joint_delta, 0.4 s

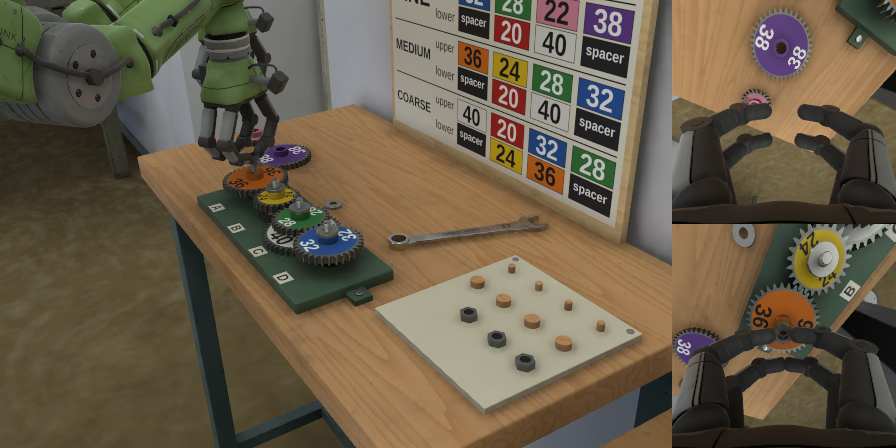R joints -38 -13 58 59 133 130 -40, 407 53 71, 0 0 -100, -87 -50 0, 13, tips 18 -15 130, 18 14 130, -18 6 130, -18 -6 130. L joints 6 0 28 90 105 165 125, 476 242 107, 0 0 -100, -89 -45 0, 25, tips 18 21 130, 18 -20 130, -18 -20 130, -18 20 130. Torso joints 808. Base. Camera 92 -864 466, 39 79 -47, 88 -47 -7

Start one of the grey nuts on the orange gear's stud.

R500501488502509486509487t500504498i500494497m500496498r500504498 L500500500500500500500499t500499500i500500500m500500500r500500500 B500500500
